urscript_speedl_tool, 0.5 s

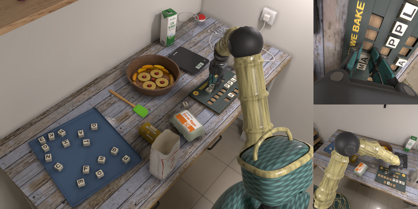R 361 1172 1242, 0 100 -1, 75 0 -66, 27. Base. Camera 1217, 3 74 68, 100 -4 0

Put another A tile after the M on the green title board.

speedl(in_tool([0.001, 0.000, 0.015, 0.00, 0.00, 0.00]), a=5)
rq_move(254)
set_base([0.000, 0.000, 0.000])
